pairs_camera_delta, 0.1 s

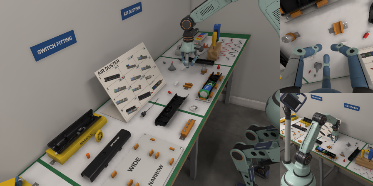R 297 -175 1246, 13 83 54, -98 19 -6, 26, tips 0 -21 147, 18 11 146, -18 11 147. Base. Camera 1498, -12 -83 -55

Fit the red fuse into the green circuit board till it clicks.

position x=+0 y=+0 z=+0 grip=+1 thumb thumb_x=+0 thumb_y=+0 thumb_z=+0 index index_x=+0 index_y=+0 index_z=+0 middle middle_x=+0 middle_y=+0 middle_z=+0 | base forward=+4 left=-7 turn_left=+0.0
